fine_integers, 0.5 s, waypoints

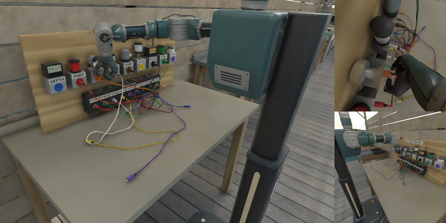R 658 118 218, 38 42 -82, -15 -85 -50, 14, tips 17 27 106, 17 68 108, 6 43 74, -10 41 64, -22 40 58. Base. Camera -189 663 557, 55 -69 -46, -76 -64 5
65757,11773,21849,-25878,3326,-4699,1395,1679,2670,10613,1712,6796,10771,639,4334,7354,-988,4132,6359,-2188,3958,5764,0,0,0

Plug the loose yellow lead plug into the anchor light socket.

52694,11538,25521,-25878,3337,-4689,1509,1673,2577,10612,1705,6833,10782,639,4354,7408,-986,4019,6515,-2149,3927,5854,-2,-2,0
